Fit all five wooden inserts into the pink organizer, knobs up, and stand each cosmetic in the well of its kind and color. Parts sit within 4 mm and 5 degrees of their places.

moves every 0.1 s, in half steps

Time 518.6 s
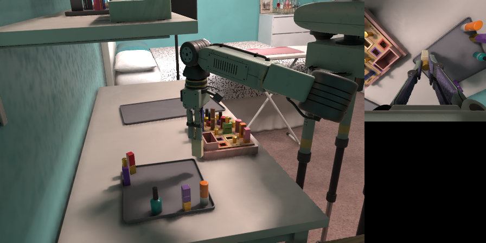C523 R509595458499600499458499409014e574548398

R579482598503446498500e489474519
R579484598503448498500e475490520
R579486598502452499500e463494524
R576488595502458499500e456494529
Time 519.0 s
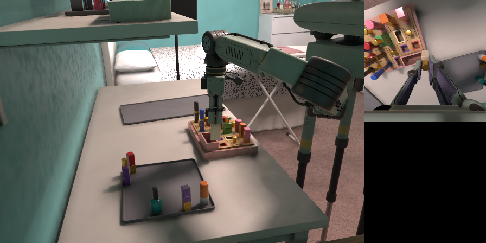C523 R525592479499600499493499400014e570544402

R571494589502462499500e452498532
R558514571503472498500e449516529
R542534554502482499500e454522523
R528544536502490499500e467520516
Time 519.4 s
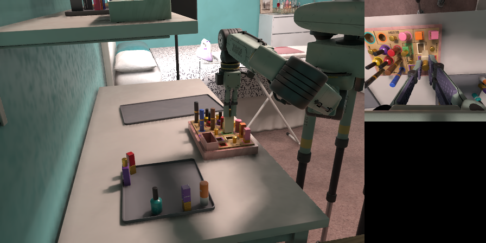C523 R537594494500600500514500401014e560545408

R518542524
R510526513502498499500
hold
hold
